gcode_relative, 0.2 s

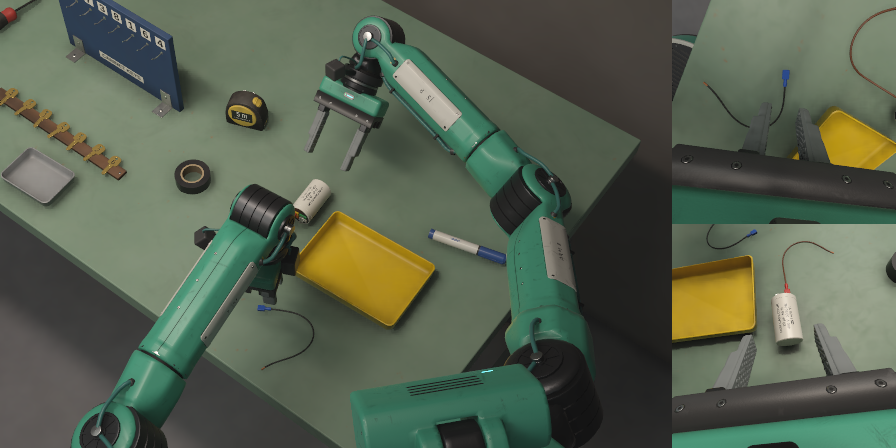R 647 -460 942, -12 71 -69, 98 18 0, 62. L 541 -217 927, 0 -4 -100, 49 -87 4, 26. Camera -132 389 2427, 38 -42 -83, -74 -68 1

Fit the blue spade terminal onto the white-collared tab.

T1 G91 G1 X-1.6 Y4.4 Z-11.6 A0.1 B0.6 C0.8 S61.6
T2 G91 G1 X0.2 Y-0.1 Z-16.8 A1.3 B0.1 C1.9 S26.5
